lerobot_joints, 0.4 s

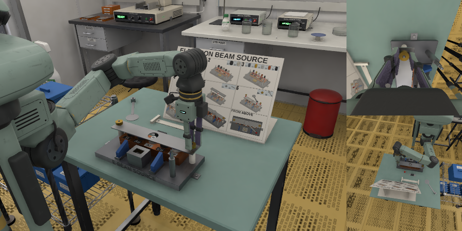R joints -16 101 71 114 72 103 168, 531 -286 99, 0 0 -100, -100 1 0, 24. Torso joints 618. Base. Camera -97 -651 595, 72 49 -49, 54 -84 -5
{"j1.pos": -15.6, "j2.pos": 100.5, "j3.pos": 70.5, "j4.pos": 114.2, "j5.pos": 71.9, "j6.pos": 102.8, "j7.pos": 168.1, "grip.pos": 20, "t1.pos": 618.1, "forward.pos": 0.0, "left.pos": 0.0, "turn_left.pos": 0.0}

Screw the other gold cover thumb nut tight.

{"j1.pos": -15.5, "j2.pos": 100.6, "j3.pos": 70.4, "j4.pos": 114.0, "j5.pos": 71.7, "j6.pos": 102.9, "j7.pos": 168.2, "grip.pos": 33, "t1.pos": 618.3, "forward.pos": -0.1, "left.pos": 0.0, "turn_left.pos": 0.0}
